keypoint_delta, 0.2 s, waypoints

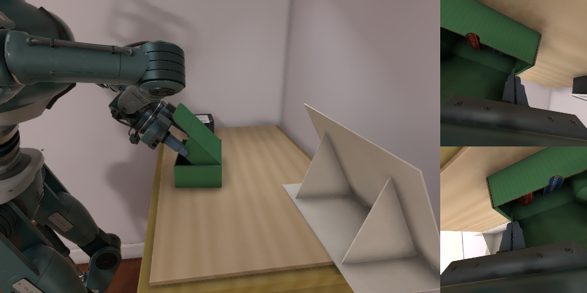R -106 330 753, 77 64 -1, 11 -11 99, 1. L -112 333 931, 79 61 3, -12 12 99, 1. Base. Camera 1237, 0 39 92, 100 0 0

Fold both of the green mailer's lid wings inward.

R501503498499501487502499511 L502498502497504497496505506 B500500500
